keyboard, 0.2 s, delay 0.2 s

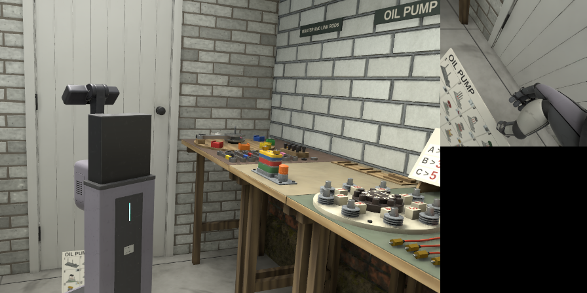R -609 855 2014, 9 96 -25, -49 26 83, 40, tips 13 13 104, 18 65 105, 3 66 105, -10 66 102. Base. Camera 1203, 1 16 99, 100 -6 0

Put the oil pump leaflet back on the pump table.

> f2
